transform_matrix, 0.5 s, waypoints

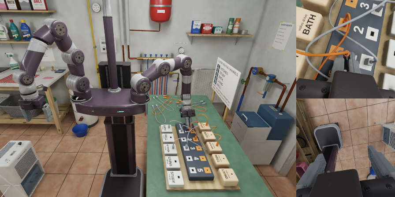R 284 -323 319, 0 0 -100, 0 -100 0, 94. L 42 532 81, 62 9 -78, 14 -99 0, 12. Base. Camera 971 232 823, -88 0 -48, 0 100 1
right matrix: 1.000 0.000 0.002 0.284 0.000 -1.000 -0.002 -0.323 0.002 0.002 -1.000 0.319; gripper: 0.094
left matrix: 0.769 0.139 0.623 0.042 0.108 -0.990 0.087 0.532 0.629 0.001 -0.777 0.081; gripper: 0.012
base: 0.000 0.000 0.000

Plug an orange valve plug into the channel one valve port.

right matrix: 1.000 0.000 0.001 0.284 0.000 -1.000 -0.001 -0.323 0.001 0.001 -1.000 0.319
left matrix: 0.785 0.140 0.604 0.041 0.112 -0.990 0.083 0.540 0.610 0.002 -0.793 0.081; gripper: 0.000
